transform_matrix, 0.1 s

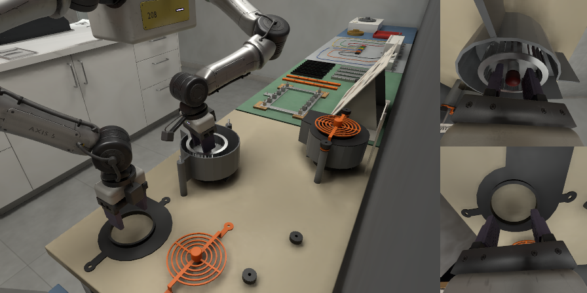R 285 -420 61, -1 -1 -100, 1 100 -1, 60. L 309 -149 110, 8 19 -98, -92 39 0, 38. Base. Camera 711 -693 535, -45 71 -54, 85 53 -1
right matrix: -1.000 0.013 -0.005 0.285 0.013 1.000 -0.005 -0.420 0.005 -0.005 -1.000 0.061; gripper: 0.060
left matrix: -0.377 -0.923 0.077 0.309 -0.903 0.385 0.190 -0.149 -0.205 0.002 -0.979 0.110; gripper: 0.038
base: 0.000 0.000 0.000

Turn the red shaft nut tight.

right matrix: -1.000 0.013 -0.006 0.285 0.013 1.000 -0.005 -0.420 0.005 -0.005 -1.000 0.061
left matrix: -0.348 -0.936 0.058 0.309 -0.920 0.353 0.168 -0.147 -0.178 0.005 -0.984 0.110
